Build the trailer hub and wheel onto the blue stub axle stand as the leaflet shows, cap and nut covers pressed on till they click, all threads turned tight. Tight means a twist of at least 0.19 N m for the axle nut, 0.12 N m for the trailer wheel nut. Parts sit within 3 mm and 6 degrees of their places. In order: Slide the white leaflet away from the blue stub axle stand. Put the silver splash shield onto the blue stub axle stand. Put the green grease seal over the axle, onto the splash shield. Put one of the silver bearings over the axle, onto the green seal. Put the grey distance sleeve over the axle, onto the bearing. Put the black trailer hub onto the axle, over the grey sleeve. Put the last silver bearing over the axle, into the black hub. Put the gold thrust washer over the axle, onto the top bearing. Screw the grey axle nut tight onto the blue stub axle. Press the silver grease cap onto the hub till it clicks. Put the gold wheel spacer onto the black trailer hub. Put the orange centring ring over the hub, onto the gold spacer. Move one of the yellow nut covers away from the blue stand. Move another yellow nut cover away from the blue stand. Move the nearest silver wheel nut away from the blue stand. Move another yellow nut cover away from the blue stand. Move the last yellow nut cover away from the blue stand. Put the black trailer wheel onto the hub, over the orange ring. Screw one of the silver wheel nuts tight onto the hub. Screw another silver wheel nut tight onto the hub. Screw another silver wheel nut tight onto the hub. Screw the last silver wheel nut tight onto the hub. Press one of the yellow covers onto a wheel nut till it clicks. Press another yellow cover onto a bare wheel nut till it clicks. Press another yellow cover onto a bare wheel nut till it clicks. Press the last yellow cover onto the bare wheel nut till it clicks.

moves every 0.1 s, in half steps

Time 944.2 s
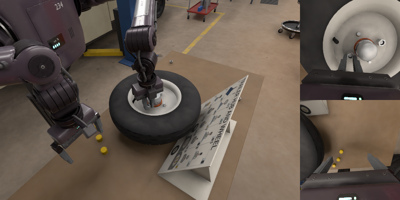C545 R449617313499600501445500416110e393527270 L496633365500600500589500545018e497536433

L496498500500548500500e495484491
L493498501498588499500
L491498500498606499500
L490498502500610500500e489468486
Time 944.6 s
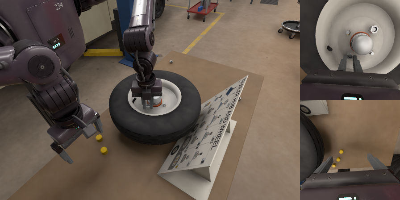C545 R449617313499600501445500416110e392527270 L495633364500600500600500491018e496532432

L492498503500610500500e487464485
L491498505500610500500
L493498506500610500500
L493498506500610500500e486468487
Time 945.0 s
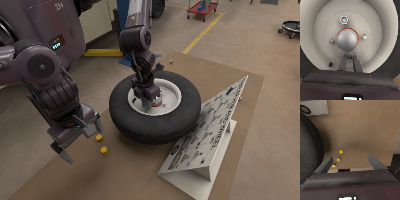C545 R449617313499600501445500416110e392527270 L494633365500600500560500420018e494525430

L494498508500610500500e484466486
L497498507500602500510e484470486
L498498505500564500507
L497498503500522500500
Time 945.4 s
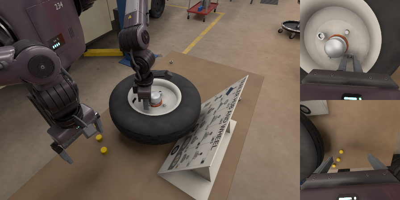C545 R449617313499600501445500416110e393527270 L494633366500600500496500400018e491519428

hold
hold
hold
hold
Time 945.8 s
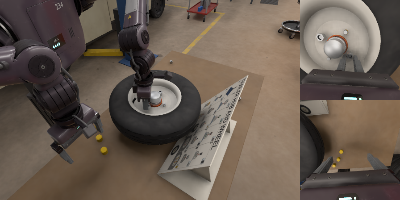C545 R449617313499600501445500416110e393527270 L493633366500600500494500400025e491519428

hold
L501498503500492500500
L502498501500454500500
L501498498500412500500
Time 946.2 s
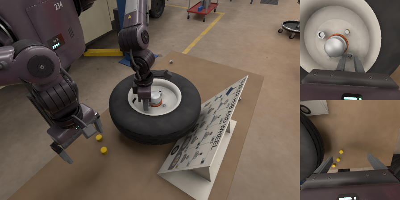C545 R449617312499600501445500416110e393527270 L493632366500600500509500400025e491520428

L501500498500392500500e515534507
L502500496500390500500
L502498496500390500500
L503498499500390500500e512534508
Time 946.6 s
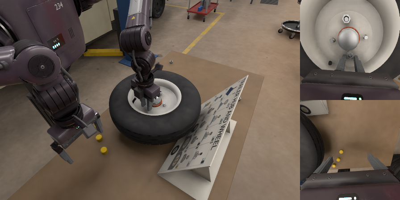C545 R449617312499600501445500416110e393527270 L494633364500600500579500439025e495528430

L506498501501390498500
L505498502501390498500e508528506
L505500502498390499500
L505500504498398499484
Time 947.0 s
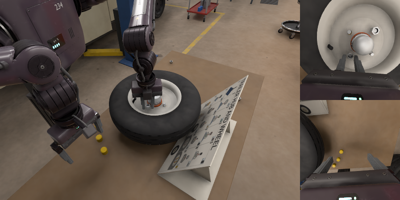C545 R449617312499600501445500416110e393527270 L496632364500600500598500518025e497534433

L500500504500436500500
hold
hold
L497498501500500500500
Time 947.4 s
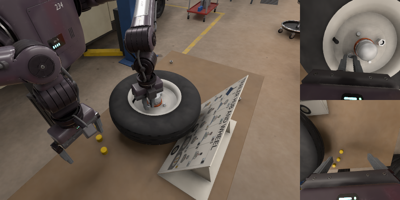C545 R449617313499600501445500416110e393527270 L496633365500600500589499545018e497537433

hold
L497498501499508502500e498494495
L496498500499542502500e495484491
L494498499500580500500
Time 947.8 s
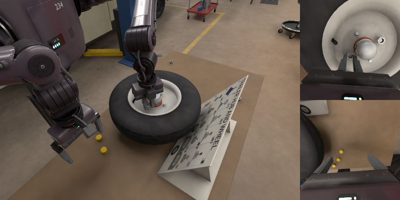C545 R449617313499600501445500416110e393527270 L496633365500600500595500532018e497535433

L493498501500598500500
L493498501500600500500e492472490
L493498501498600499500
L495498502500600500500
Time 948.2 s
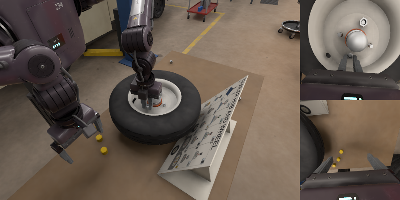C545 R449617313499600501445500416110e393527270 L495633365500600500591500459018e495529431

L496498505500600500500e488472488
L496498505500600500500
L498498505500600500500
L498498504500594500500e487472490
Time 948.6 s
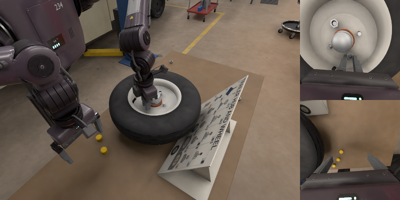C545 R449617313499600501445500416110e393527270 L494633365500600501538501408018e493523429

L501498503498560499500
L502498501498522499500
hold
hold
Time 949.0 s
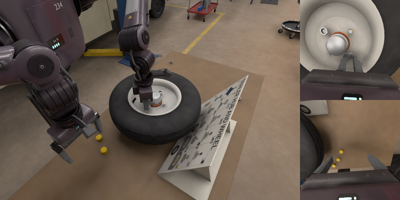C545 R449617313499600501445500416110e393527270 L493633366500600500513500401019e492521428

L504498500498500499510
L504498500498500499504
hold
hold
hold
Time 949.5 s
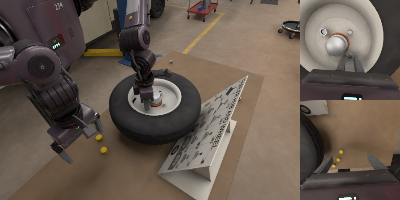C545 R449617312499600501445500416110e393527270 L494633366500600500513500401024e492521428

hold
hold
hold
hold
L497470501
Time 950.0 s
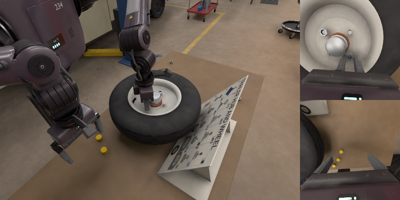C545 R449617313499600501445500416110e393527270 L494632366500600500513500401023e492521428

L498442504500500500503
L501426513500496500500
L505424528500492500506e487456538
L515436559500486500500e492460562
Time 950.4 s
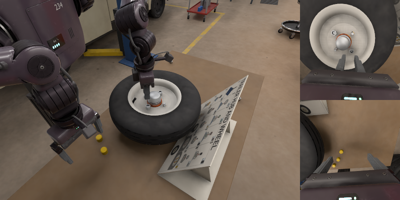C545 R449617312499600501445500416110e393527270 L495616369500600499517499401029e489512435

L526454593500480500505e495472588
L532474613500480500500
L533488622500480500500
L533498622502478501500e496518610
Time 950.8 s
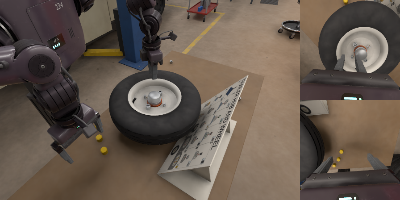C545 R449617313499600501445500416110e393527270 L501612391500600499530499405032e488508458

L533504622502478501504e495534609
L533512622502478501500e489548611
L534516623500478500500
L534520623500478500500
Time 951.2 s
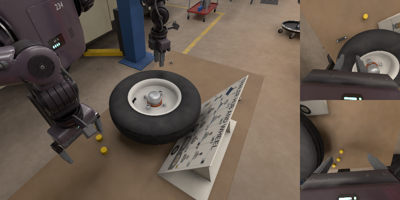C545 R449617313499600501445500416110e392528270 L510614421500600499548499412036e485517483

L533522620503478499504
L532526618503478499500
L532528618500478500500
L534530619500478500500
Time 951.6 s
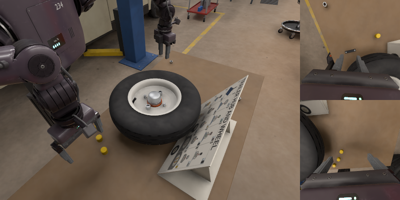C545 R449617313499600501445500416110e392527270 L517620447500600499562499422040e475527501

L534534619503478499500e464556550
L531540615503478499500e465558543
L531544615501478498500e471552531
L533546611501478498500e477542522
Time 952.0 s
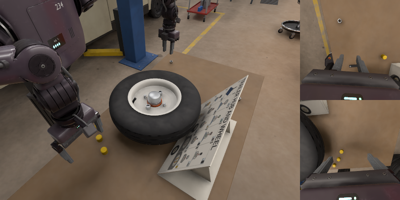C545 R449617313499600501445500416110e392527270 L525630472500600499574500433040e467539511

L530550608501478498500e489530510
L530558604503478499500e498522505
L530566599501478498500e511520494
L525574586501480498500e520522489
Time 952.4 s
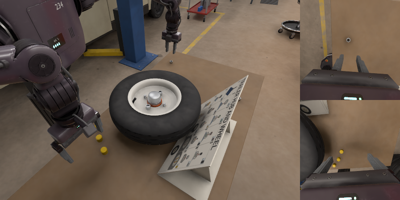C545 R449617313499600501445500416110e393527270 L531644495499600500585500447040e465545513

L521576566501482498500e528522482
L513566539501486498500e528522482
L507546514501490498500e523514484
L500522500
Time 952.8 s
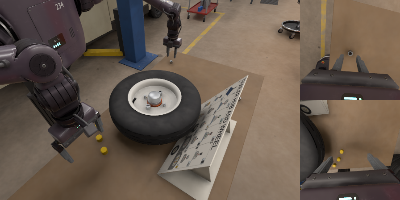C545 R449617313499600501445500416110e393527270 L534657503499600500589501455040e469549510

hold
hold
hold
hold
hold
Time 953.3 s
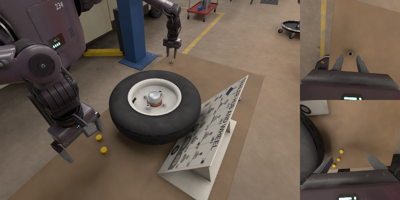C545 R449617313499600501445500416110e393527270 L534657503500600500589500455040e470550510

L500498496
hold
L498498495
hold
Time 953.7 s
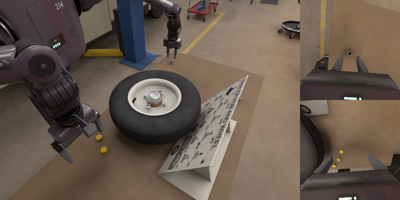C545 R449617313499600501445500416110e393527270 L534657503500600500589500455040e470550509

hold
hold
L497516503500496500500
L496536505500492500500
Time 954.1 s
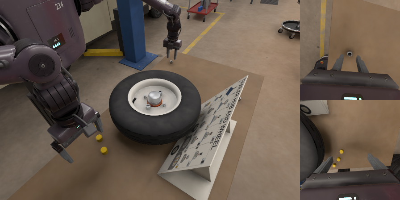C545 R449617313499600501445500416110e393527270 L534660503500600500590500457040e470550509

L497540503500494500500
L500530500
L498514499501498498500
hold
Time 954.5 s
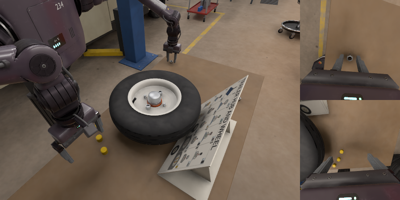C545 R449617313499600501445500416110e393527270 L534666503500600500591500459040e473552507

L496498498
L498498499500500500469
hold
hold
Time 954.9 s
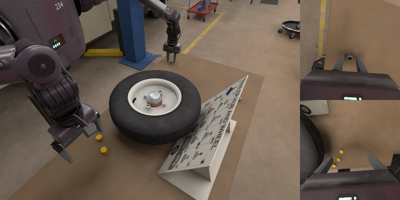C545 R449617313499600501445500416110e393527270 L534666503500600500591500459029e473552507

hold
hold
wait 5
L496496500
hold
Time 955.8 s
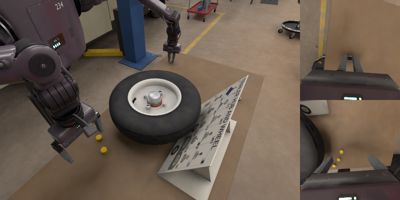C545 R449617313499600501445500416110e393527270 L534666503500600500591500459018e473552507

hold
hold
L498470499
L498440495500496500500
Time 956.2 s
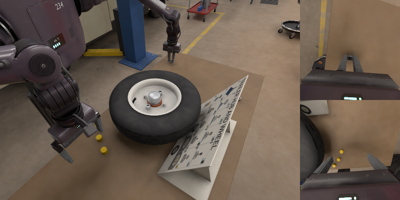C545 R449617313499600501445500416110e393527270 L534664503500600500591500459018e472552508

L491414481500484500500
L483400464500474500500
L476400441500468500500
L468410420499466502500
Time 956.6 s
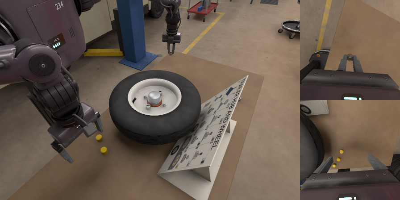C545 R449617313499600501445500416110e393527270 L532646498501600500596499472018e464548513

L465422407499466502500
L462430399499466502500
L460440394499466502500
Re502496501 L458446389499466502500e529472480
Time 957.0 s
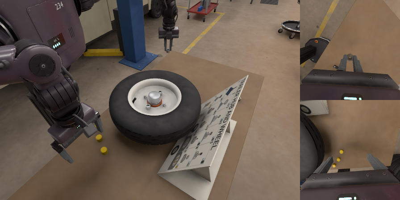C545 R449617313499600501445500416110e393527270 L524628475501600500600499500018e463546514

L457452386499466502500e536458474
L458456389500466500500e545460463
L456462388499466502500e548452456
L456466384499466502500e553442445
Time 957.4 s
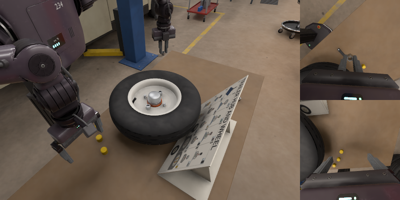C545 R449617313499600501445500416110e393527271 L516620453501600500597499523018e471537507

L456468384500466500500e554440434
L454472383499466502500e553438421
L454476383499466502500e551446416
L454480383497466501500e546454407
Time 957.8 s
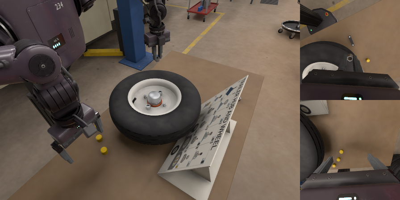C545 R449617313499600501445500416110e393527271 L506613425500600501587499550018e482524491

L455486381497466501500e543462401
L457488382497466501500e534460390
L456496384500466500500e531474387
L456504388500468500500e529494388
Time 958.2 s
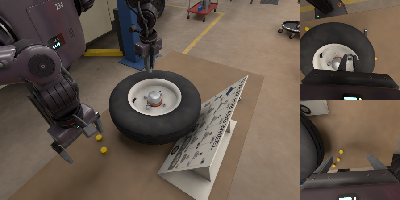C545 R449617313499600501445500416110e393527271 L497611399500600501571499571018e490516468

L464516409497472501500e522510407
L476530437497478501500
L486548467498488499500
L495562491498496499500e519546478
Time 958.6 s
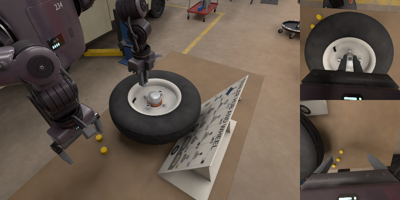C545 R449617312499600501445500416110e393527271 L491617384500600501559499581018e495520452

L498558504
L500544504
L499522502
hold
